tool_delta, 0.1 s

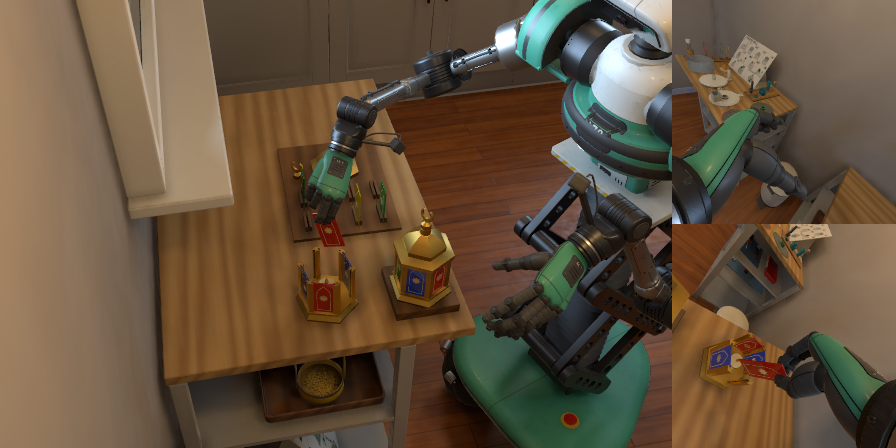R -32 1088 1143, -34 94 -1, -15 -7 -99, 0, tips 15 39 124, 23 53 125, 7 51 126, -10 43 56, -22 41 51. L 241 906 783, -79 58 19, 25 3 97, 96, tips 15 12 123, 21 -106 124, 4 -106 125, -13 -107 122, -28 -104 102. Base. Camera 1298, 0 70 72, 100 1 0

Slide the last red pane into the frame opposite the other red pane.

R501501505500499490500t500510496i499495498m500494497r500500500l501499501 L500500500 B500500500
